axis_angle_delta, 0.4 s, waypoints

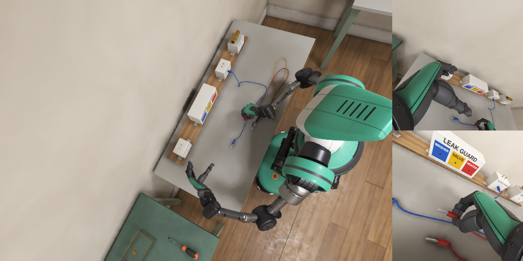R 413 -48 53, 6 11 -99, 97 -23 4, 6, tips 15 40 123, 24 61 126, 6 60 124, -10 41 57, -22 41 51. L 478 362 360, 21 -91 -36, -92 -31 25, 96, tips 15 12 123, 21 -106 124, 4 -106 125, -13 -107 122, -28 -104 102. Base. Camera 239 411 1402, 30 -17 -94, -87 -44 -20

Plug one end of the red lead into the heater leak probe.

right position: 3.4 1.1 2.3; rotation: 0.36 -0.27 -0.89 28.6; gripper: 0.0; thumb: 0.2 1.3 -0.5; index: -0.1 -0.9 -0.2; middle: -0.1 -0.6 -0.2; ring: 0.0 0.2 -0.1; little: 0.0 0.0 0.0
left position: 0.0 0.0 0.0
